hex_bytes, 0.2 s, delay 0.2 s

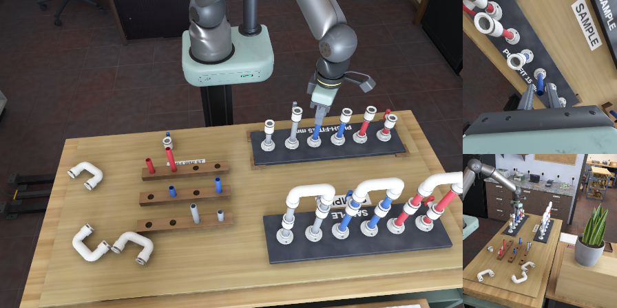R 214 667 623, 1 100 0, -43 0 -90, 25. Base. Camera 803, -3 80 60, 100 4 0

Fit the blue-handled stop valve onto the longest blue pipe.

8078047B9800800800C53800800800
